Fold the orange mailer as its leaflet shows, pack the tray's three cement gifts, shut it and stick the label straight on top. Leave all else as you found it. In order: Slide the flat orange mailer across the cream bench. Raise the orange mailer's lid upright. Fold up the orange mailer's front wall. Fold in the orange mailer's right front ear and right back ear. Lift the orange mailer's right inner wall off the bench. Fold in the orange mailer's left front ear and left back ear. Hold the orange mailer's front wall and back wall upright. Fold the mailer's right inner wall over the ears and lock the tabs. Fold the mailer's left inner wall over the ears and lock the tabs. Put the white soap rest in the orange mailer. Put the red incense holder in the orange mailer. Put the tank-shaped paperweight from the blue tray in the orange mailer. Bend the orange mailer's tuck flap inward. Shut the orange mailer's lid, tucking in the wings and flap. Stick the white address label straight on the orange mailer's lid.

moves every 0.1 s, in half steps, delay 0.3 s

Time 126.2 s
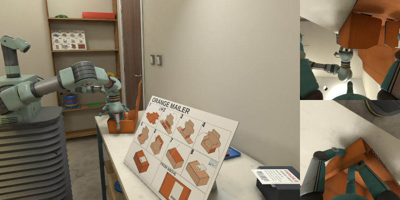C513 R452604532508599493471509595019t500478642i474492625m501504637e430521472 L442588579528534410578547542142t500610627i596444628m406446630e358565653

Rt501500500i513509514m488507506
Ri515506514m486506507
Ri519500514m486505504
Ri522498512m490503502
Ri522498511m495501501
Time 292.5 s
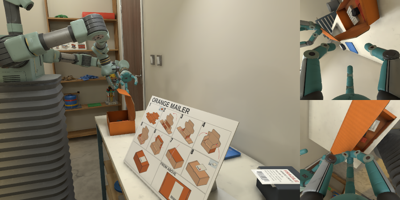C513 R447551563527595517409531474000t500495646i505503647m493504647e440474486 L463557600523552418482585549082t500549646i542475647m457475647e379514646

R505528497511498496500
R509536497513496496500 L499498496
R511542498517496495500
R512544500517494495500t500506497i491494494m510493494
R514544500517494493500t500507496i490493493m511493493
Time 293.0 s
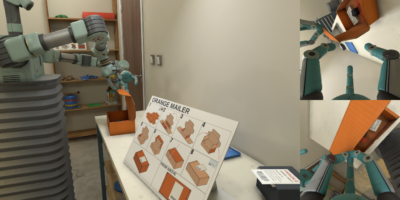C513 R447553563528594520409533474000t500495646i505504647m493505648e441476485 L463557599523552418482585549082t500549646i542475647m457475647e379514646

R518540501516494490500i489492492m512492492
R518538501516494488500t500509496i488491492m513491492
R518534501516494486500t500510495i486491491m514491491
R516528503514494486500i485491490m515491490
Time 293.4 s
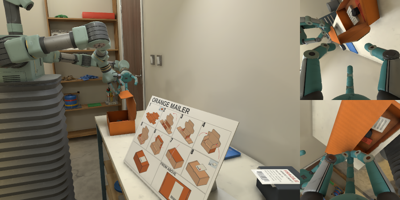C513 R450560563530591530411538475000t500495646i506505647m494505648e444483481 L463557599523552418482585549082t500549646i542475647m457475647e379514646

R512522500512496488500t500511493i484490489m516490489e504530490
R508514501t500512493i483489488m517489488
R502508498t500513493i482489488
Rt500513493i481488487m518488487
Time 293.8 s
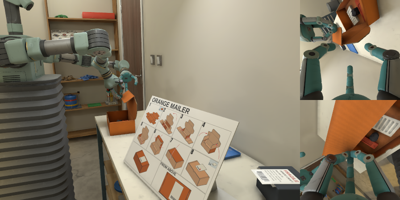C513 R453566564535585539415546475000t500495646i506504647m494505647e445490477 L463557599523552418482585549082t500549646i542475647m457475647e379514646

Rt500514492i481488486m519488486
Rt500515491i480487485m520487485
Rt500516490i479487484m521487484
R496494497500500502500t500511493i484489487m517489487
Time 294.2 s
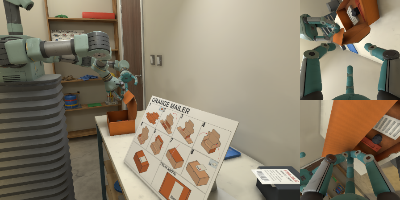C513 R454568565538583542417550476000t500495646i505504647m494504647e445492476 L463557599523552418482585549082t500549646i542475647m457475647e379514646

R492486497495502503500t500488499i505502497m496502497
R487474496492504509500t500465502i527515501m473515501
R481464495488506512500t500461501i533519501m467519501
R479452494481506515500t500466500i532519501m468519501
R481444495477508515500t500473497i518511499m482511499
R486438498473508516500t500482497
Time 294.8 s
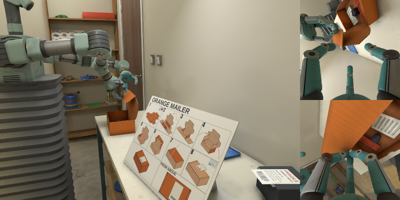C513 R453566564536584540416548476012t500484646i511507645m489507645e445490477 L463557599523552418482585549082t500549646i542475647m457475647e379514646

R494432501473508516500t500494500m497501500
R505434493479502515500t500506502i501500500 L497492495505510497500
R514440476488492514500t500509502 L497482495513526492500
R526450454495482515500t500507501 L499468492527548486500
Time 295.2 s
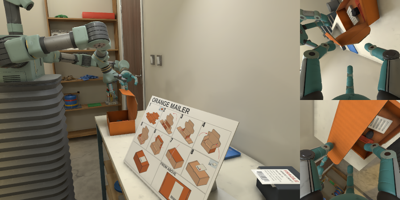C513 R450558563531591528411538475086t500443645i542525647m458525647e443481482 L463557599523552418482585549082t500549646i542475647m457475647e379514646

R533460434502474514500 L500454488540570480500
R539470425506470515500 L501448484547586475500
R541476424508466513500 L499446484549592472500
R544482428506466513500 L497450481546592467500
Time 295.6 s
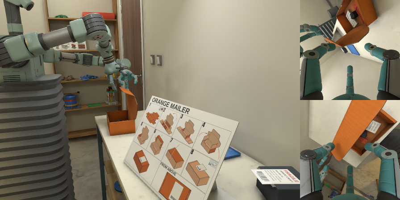C513 R452548561522596519409527469083t500450647i543525647m457525647e441473481 L462555600515556419491583555082t500549646i542475647m457475647e383511644

R547490433506466513500 L495458479541592462500
R552500440506466513500 L496470475535592457500
R558510443506466515500 L495484471528594452500
R563520448504464515500 L498496465521596447500
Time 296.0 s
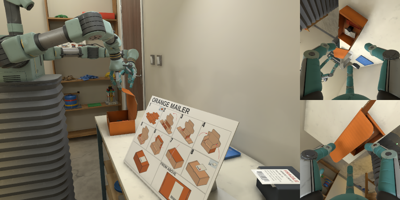C513 R459544549510596525414521454082t500451647i543525647m457525647e442475465 L463548598489576436536563569082t500549646i542475647m457475647e398497629

R567524450504464515500 L498506461511596443500
R562526455504468513500 L499514457506596440500
R553522464502472511500 L499518455500596439500
R534514475501480506500 L499518457499588445500
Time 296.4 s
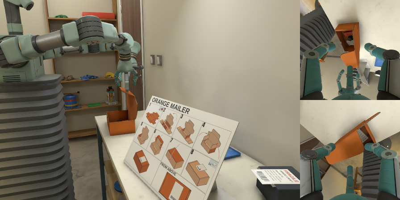C513 R468546539496596529423515438082t500451647i543525647m457525647e443480457 L462545594483590459582536545082t500549646i542475647m457475647e401488624

R518506487 L500516465498574453500
L498510475497552467500
L498504486499528482500
L497500491499512492500
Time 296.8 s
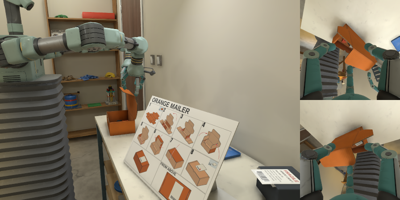C513 R478550533484594529433511426082t500451647i543525647m457525647e444485459 L463549587495595468600504494082t500549646i542475647m457475647e398488628

hold
hold
hold
hold
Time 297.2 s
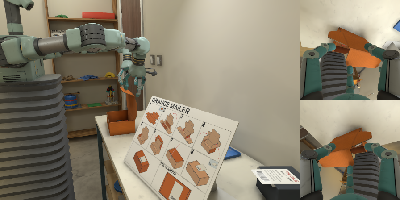C513 R479550532483594528435511425082t500451647i543525647m457525647e444486460 L464550584501595468595489471082t500549646i542475647m457475647e397489630

hold
L496498501
R496496501 L495498503
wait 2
R496498499
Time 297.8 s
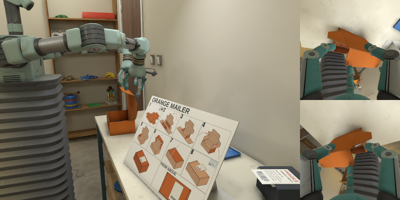C513 R479550532483594528435511425082t500451647i543525647m457525647e444486460 L464550584501595468595489471082t500549646i542475647m457475647e397490630

hold
hold
R498506498502500500500 L498504500498500500500
R500516498502502500500 L502514500
R502528498504504503500 L506526501496498499500
